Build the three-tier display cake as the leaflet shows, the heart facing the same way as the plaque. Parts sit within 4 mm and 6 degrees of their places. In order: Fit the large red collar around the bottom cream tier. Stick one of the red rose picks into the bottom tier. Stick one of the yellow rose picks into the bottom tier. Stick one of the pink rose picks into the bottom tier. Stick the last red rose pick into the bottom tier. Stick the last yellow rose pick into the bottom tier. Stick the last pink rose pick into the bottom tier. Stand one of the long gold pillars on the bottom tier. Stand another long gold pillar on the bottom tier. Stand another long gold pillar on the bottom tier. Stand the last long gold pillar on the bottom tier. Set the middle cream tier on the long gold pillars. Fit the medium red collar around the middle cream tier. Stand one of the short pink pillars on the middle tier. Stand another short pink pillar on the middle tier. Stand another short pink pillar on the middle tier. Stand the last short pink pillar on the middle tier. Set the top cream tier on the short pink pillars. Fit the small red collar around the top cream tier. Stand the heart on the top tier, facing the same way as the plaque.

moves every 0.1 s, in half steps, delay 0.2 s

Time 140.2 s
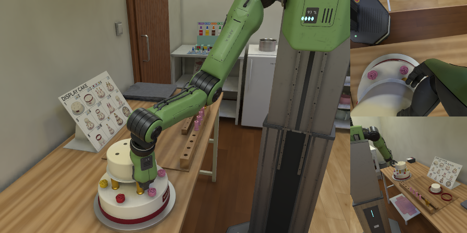C527 R467625415457557570528582450059t514509625i523582626m506584626r490543556e519573449

hold
R499498504
hold
hold
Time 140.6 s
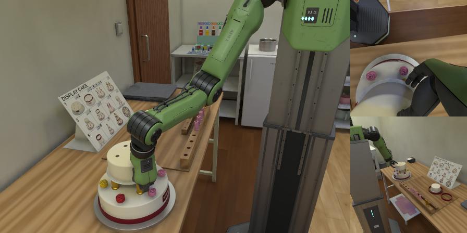C527 R467626415457558570528582450059t514509625i523582626m506584626r490543556e520573449

R498498506502500501500t502528496i499487499m500483496
Rt501514499i500496500m500493498r500499504
Rt501498500i500506500m500504499r500499506
Rt501493500i501510500m500507499r500498509
Rt501492500i501511500m500508500
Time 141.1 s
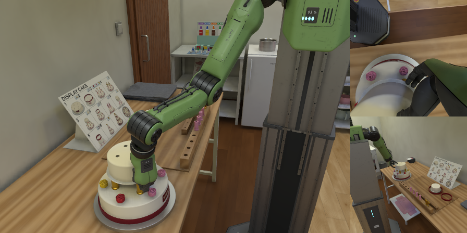C527 R467626415457558569528582450060t514509625i523582626m506585626r490542558e520573449

R499500504t501493500m500505500
Rt500498500i500501500
hold
hold
hold
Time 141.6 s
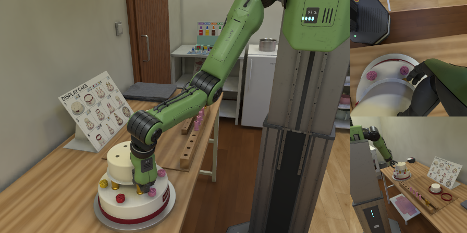C527 R467626415457557570528582450077t515501625i524593626m506592625r490541566e520573449

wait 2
R502496497499500502500
R506488492495500504500
R508474489492498507500
R509460492490496510500
R508448493489494512500
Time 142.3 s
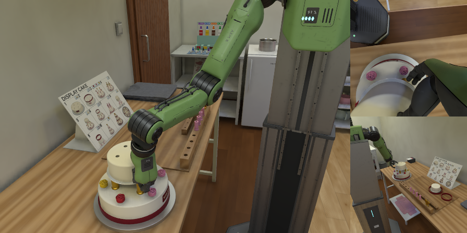C527 R467625414456558569527581449076t515501625i524592626m506592625r490541566e520574450

R508436493486494515500
R506432495485494516500
R506436495486494515500
R505456496490496510500
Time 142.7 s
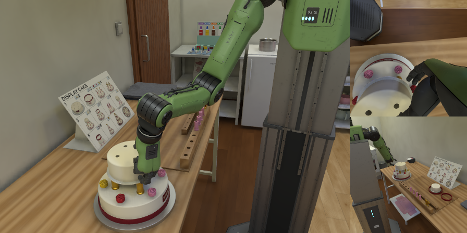C527 R468615412448560562522579443076t515501625i524592626m506592625r490541566e522576455

R501478498
hold
hold
hold
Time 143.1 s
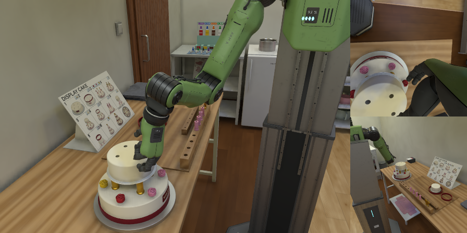C527 R469605411442560555518576437076t515501625i524592626m506592625r490541566e522577458

hold
R481496489498518499500t500503500i500497500m500496500
R463494475495536496500t500511500i500489500m500488500
R455490464494550495500m500488500
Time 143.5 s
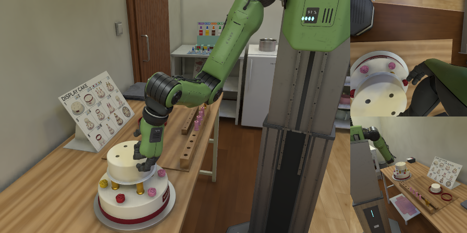C527 R469605411442560556518576437076t515501625i524592626m506592625r490541566e521577458

R457488461492558494500t500510500i500490500m500488500
R464484458490562497500t500509500i500488500m500488500
R471484459486562499500t500509500i500488500m500488500
R473480460485562504500t500510500i500487500m500489500
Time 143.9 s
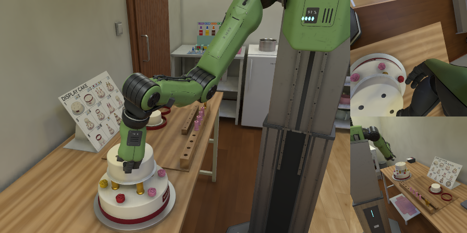C527 R461603405466564569498573432054t515512625i524581626m506580625r490541566e514569446

R471476461482562507500t500510500i500493500m500495500
R466474465480562510500t500501500i500498500m500499500
R463472470480562513500t500508498i499494498m500494498r500500499
R459470477480560513500t500504500i500498500m500498500r500499500
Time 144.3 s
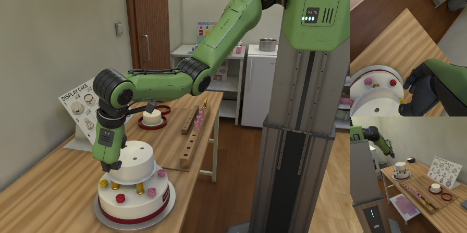C527 R456599397498571570465565433028t515523625i524566626m506566625r490541566e508558435

R456468482479560515500t500508498i499496499m500497499
R452468487479560515500t501516496i499492498m500494498r500500498
R452468491479558515500t499500500i500501500m500501500r500501500
R447470498478560516500r500500501
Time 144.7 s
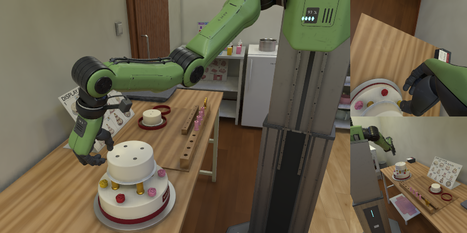C527 R448594391520581555432552448019t515529624i524563625m506563625r490540566e503550431

R445472504478560516500
R445474514478560516500t500497501
R445476524480560517500
R445484537481560516500
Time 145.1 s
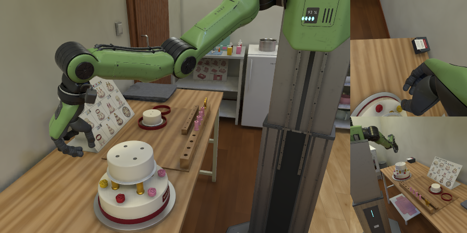C527 R438588389530591530410537477018t515530624i524564625m506564625r490540566e498544432

R448492546484560515500
R459500552488558513500
R472502551492552511500
R489502539494542508500
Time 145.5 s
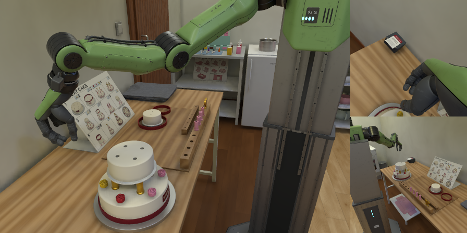C527 R426584396526596504404525515020t515530624i524564625m506564625r490540566e493541437

R499500522495532506500
R504500508498518503500
R503498502499506502500
hold
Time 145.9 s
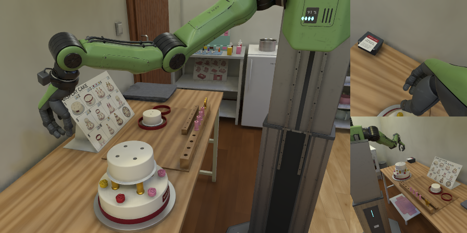C527 R422585403519598491412521544020t515530624i524564625m506564625r490540566e492543443

hold
hold
B500500495
B500500487
B500500477
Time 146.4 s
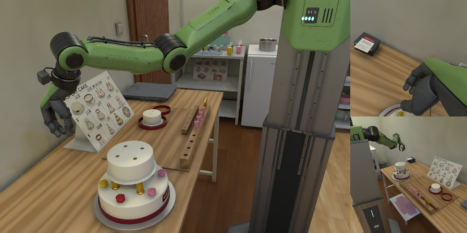C527 R422585403518598490414521546020t515530624i524564625m506564625r490540566e492544443

R500500503 B500500467
R504498501500500500500 B500500458
R511496498 B500500450
B500500444
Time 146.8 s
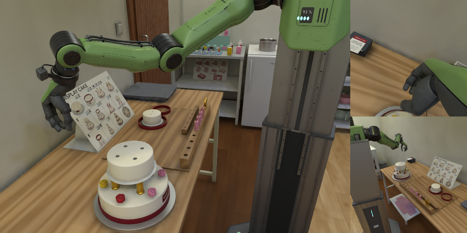C527 R417585415518598489416521551020t515530624i524564625m506564625r490540566e491544450

R514492487 B500500437
B500500432
B500500427
B500500424
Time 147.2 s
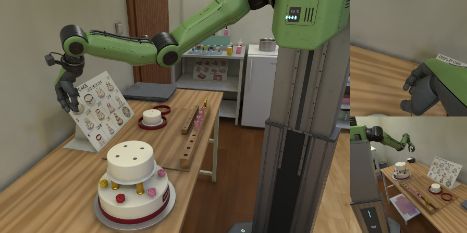C527 R413585447516598487426521564020t515530624i524564625m506564625r490540566e491546470

R484512518 B500500419
R490508514 B500500416
B500499416
B500499417
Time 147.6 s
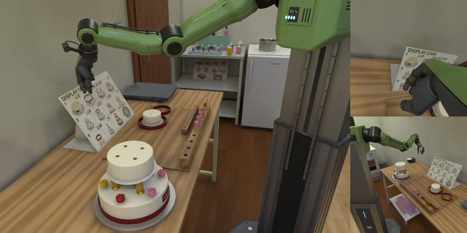C527 R413585490513598484442521579020t515530624i524564625m506564625r490540566e494544495

B500499418
B500500421
B500500425
B500500430
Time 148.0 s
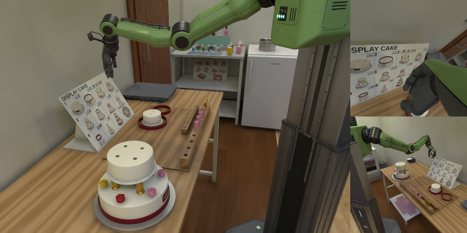C527 R426585537508598481463520591020t515530624i524564625m506564625r490540566e505544522

R500500502 B500500435
B500500442
R502496493 B500500450
B499500457
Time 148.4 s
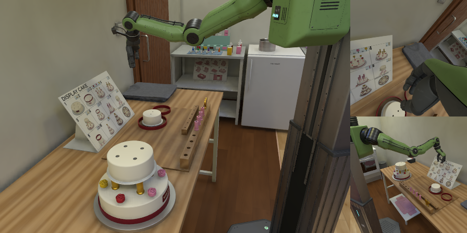C527 R444585575504598480483521596020t515530624i524564625m506564625r490540566e519544543

B500500465
R500502500 B500500474
R499500498 B500500484
R498498495 B500500493
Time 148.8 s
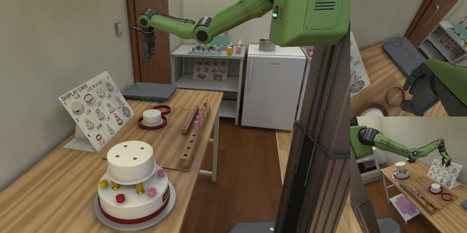C527 R461585594501598479496521598020t515530624i524564625m506564625r490540566e530544554

hold
hold
hold
hold
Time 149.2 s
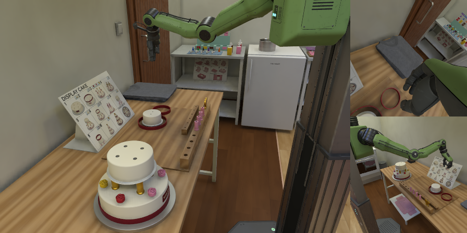C527 R464584599500598479499521598020t515530624i524564625m506564625r490540566e533544556

hold
hold
hold
R499502498
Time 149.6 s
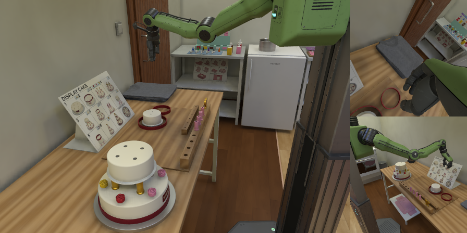C527 R464585599500598479499521598020t515530624i524564625m506564625r490540566e533544556

R500508500e500508500
R500518500e500518500
R500528500e500528500
R500536500e500536500
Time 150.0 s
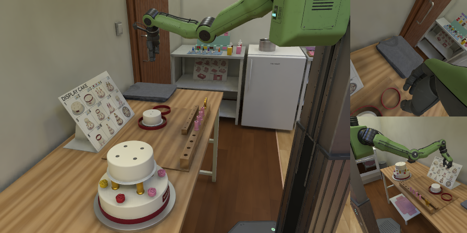C527 R464585598500598479499521598020t515530624i524564625m506564625r490540566e533544556

R499544498e500542500
R499552498e502546499
R500550500e502544499
R500544500e500542500
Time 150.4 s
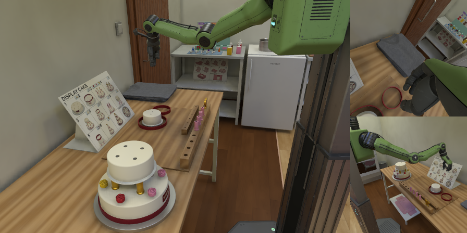C527 R464593598500598479499521598020t515530624i524564625m506564625r490540566e533552556

R500538500e500542500
R500540500e500544500
R500542500e500544500
R500544500e500544500
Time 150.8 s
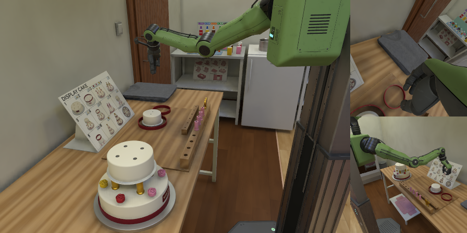C527 R464603598500598479499521598020t515530624i524564625m506564625r490540566e533561555

R500544500e500544500
R501544497e500544500
R499540498e500542500
R500542500e500542500
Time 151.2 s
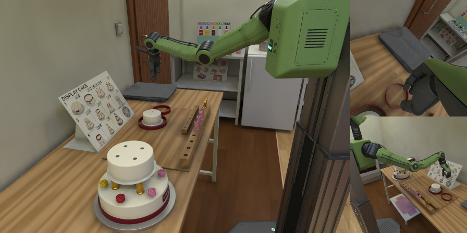C527 R464613599500598479499521598020t515530624i524564625m506564625r490540566e533571556

R500544500e500542500
R500540500e500542500
R499542498e500544500
R500542500e500544500
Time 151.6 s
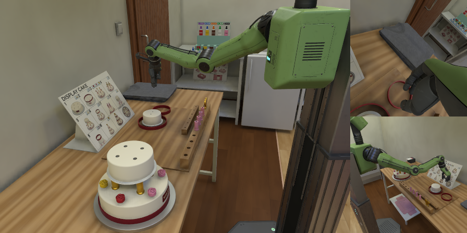C527 R464622599500598479499521598020t515530624i524564625m506564625r490540566e533580556

R500544500e500544500
R500542500e500544500
R500542500e500544500
R500542500e500544500
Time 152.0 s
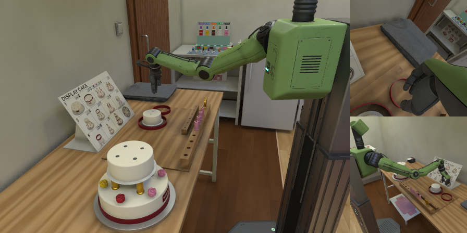C527 R464631599500598479499521598020t515530624i524564625m506564625r490540566e533589556

R500542500e500544500
R499536498e500542500
R499526498e498536501
R502518499e500524500
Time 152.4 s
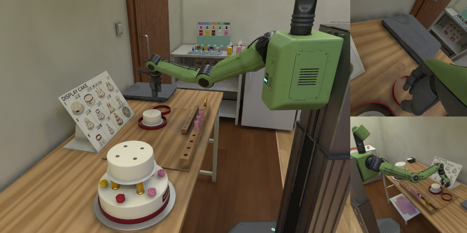C527 R464640599500598479499521598020t515530624i524564625m506564625r490540566e533599556

hold
R500502500
hold
hold
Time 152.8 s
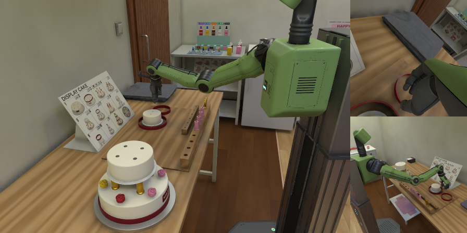C527 R464644598500598479499521598020t515530624i524564625m506564625r490540566e533604556

R488504493500488500500
R474508488500476500500
R465514481500468500500
R460522477500466500500
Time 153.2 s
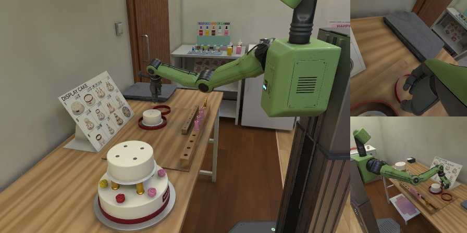C527 R463645598501598479496521598020t515530624i524564625m506564625r490540566e532604555

R467540480500472500500
R474554488500478500500
R484560494500482500500
R487556495500482500500
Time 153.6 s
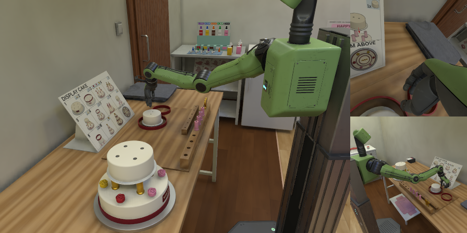C527 R456650594506598480474521594020t515530624i524564625m506564625r490540566e529602552

R489544494501484502500
R489532494501486502500
R494518496
hold
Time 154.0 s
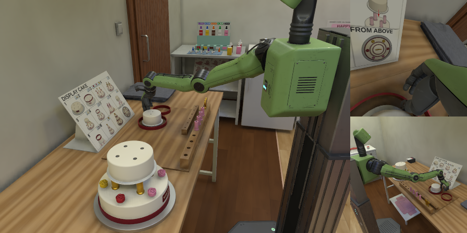C527 R453661593509598481462521590020t515530624i524564625m506564625r490540566e526601549

hold
Rt500505500i500496500m500497500
R500500500m500496500
Rt500505500i500495500
